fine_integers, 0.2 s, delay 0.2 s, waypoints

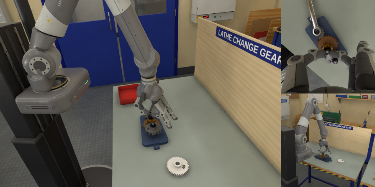R 461 46 84, 0 0 -100, 93 -36 0, 9, tips 0 -19 158, 30 102 174, 0 14 160, -30 99 175. Base. Camera 544 -642 619, -15 85 -51, 99 12 -9
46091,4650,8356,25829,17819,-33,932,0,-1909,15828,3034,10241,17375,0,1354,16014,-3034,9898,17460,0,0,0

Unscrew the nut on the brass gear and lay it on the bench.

46066,4848,8356,14861,27687,-45,0,0,-1357,15493,3034,10777,17010,0,710,15663,-3034,9558,17557,-3,0,9
